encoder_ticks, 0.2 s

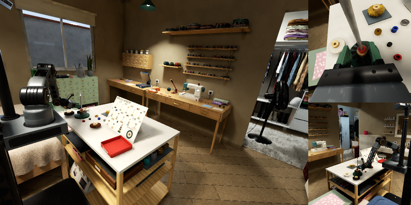R joints -65 60 97 -99 60 -25, 424 397 904, 91 -8 -41, -9 -100 0, 48. Torso joints 590. Base. Camera -70 -1037 1428, 72 62 -31, 67 -74 8
1310,2735,3148,926,2729,1766,48,590,0,0,2048

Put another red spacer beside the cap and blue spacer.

1332,2761,3120,906,2720,1765,48,590,0,0,2048
